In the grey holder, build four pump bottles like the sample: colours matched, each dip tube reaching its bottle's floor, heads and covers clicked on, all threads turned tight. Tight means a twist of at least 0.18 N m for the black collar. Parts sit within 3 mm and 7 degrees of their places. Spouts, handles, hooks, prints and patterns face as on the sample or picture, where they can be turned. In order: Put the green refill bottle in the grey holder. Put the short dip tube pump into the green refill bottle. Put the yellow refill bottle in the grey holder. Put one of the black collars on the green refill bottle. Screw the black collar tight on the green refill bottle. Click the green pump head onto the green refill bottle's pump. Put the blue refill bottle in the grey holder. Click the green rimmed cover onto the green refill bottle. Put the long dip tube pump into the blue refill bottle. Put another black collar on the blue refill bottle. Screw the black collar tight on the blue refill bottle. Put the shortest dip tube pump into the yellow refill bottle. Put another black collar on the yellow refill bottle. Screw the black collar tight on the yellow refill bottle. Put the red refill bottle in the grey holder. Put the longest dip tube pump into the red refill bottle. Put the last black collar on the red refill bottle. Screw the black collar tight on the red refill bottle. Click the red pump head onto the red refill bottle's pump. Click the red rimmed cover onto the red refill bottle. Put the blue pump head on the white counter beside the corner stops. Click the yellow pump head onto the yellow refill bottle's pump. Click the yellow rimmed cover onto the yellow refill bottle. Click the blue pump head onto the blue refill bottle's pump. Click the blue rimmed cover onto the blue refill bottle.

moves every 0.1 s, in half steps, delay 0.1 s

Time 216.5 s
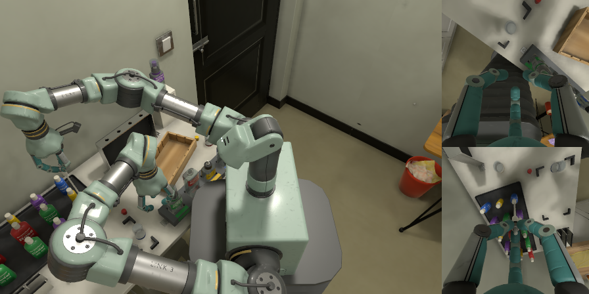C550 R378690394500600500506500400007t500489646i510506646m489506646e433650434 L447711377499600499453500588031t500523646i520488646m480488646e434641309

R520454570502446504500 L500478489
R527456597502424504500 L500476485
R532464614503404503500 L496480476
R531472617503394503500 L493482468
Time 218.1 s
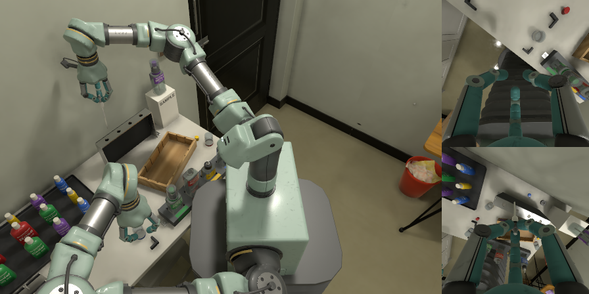C550 R394682462491600502563504578007t500489646i510506646m489506646e465640475 L440709351499600500453499588031t500523646i520488646m480488646e436639283

R527552601512398502500 L491514456
R524570585512414502500 L492514460
R516590554507440501500 L492514464
R510602524505464502500 L494514470
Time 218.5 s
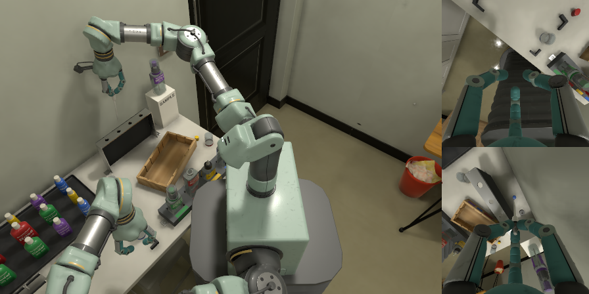C550 R398692480488599503509498600007t500489646i510506646m489506646e473646483 L438711344500600501453499588031t500523646i520488646m480488646e437642275

R504606505503482501500 L496516474
R504598498 L497516477
R503578497 L498514484
R503554497 L500510489
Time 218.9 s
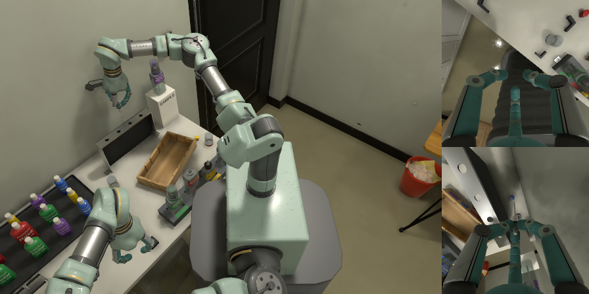C550 R398711482488599503497496600007t500489646i510506646m489506646e476656488 L437714340500600500453499588031t500523646i520488646m480488646e438644270

R503526497 L502506495
R504510498
hold
hold
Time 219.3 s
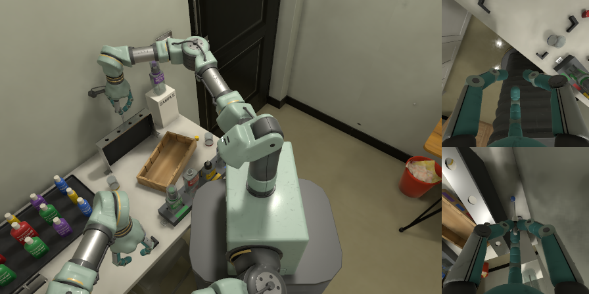C550 R398716482488599503497496600007t500489646i510506646m489506646e476659489 L436716339500600500453499588031t500523646i520488646m480488646e437645270

hold
hold
hold
hold
hold
R502494499
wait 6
R509510505497500503500
R514524512495500504500
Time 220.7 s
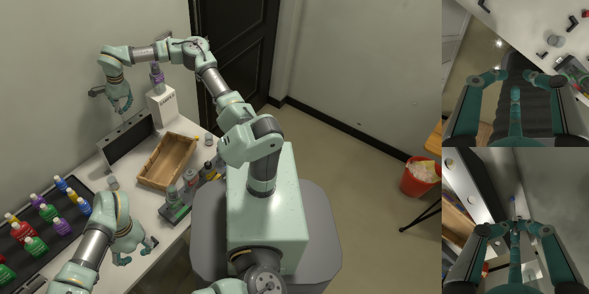C550 R398716482488599503497497600007t500489646i510506646m489506646e476659489 L436716339500600500453499588031t500523646i520488646m480488646e437645270

R515534511495500504500
R508530503
R501518493
R494506485
